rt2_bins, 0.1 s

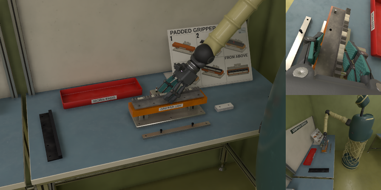R 673 -302 112, 44 55 -71, 78 -63 0, 55. Camera 49 793 936, 47 -69 -55, -83 -56 -1

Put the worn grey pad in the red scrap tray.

0 127 128 133 128 128 128 151
